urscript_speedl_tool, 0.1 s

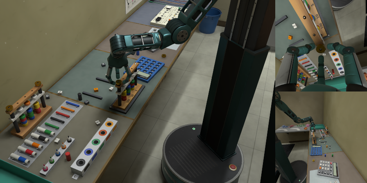R -88 823 1092, 0 100 0, 17 0 -99, 40, tips 0 -28 153, 25 14 152, -24 14 152. Base. Camera 1008, 0 63 77, 100 0 0

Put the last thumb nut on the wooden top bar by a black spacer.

speedl(in_tool([0.104, -0.136, -0.076, 0.00, 0.00, 0.00]), a=5)
rq_move(185)
set_thumb([0.000, 0.000, 0.000])
set_index([0.000, 0.000, 0.000])
set_middle([0.000, 0.000, 0.000])
set_base([0.000, 0.000, 0.00])
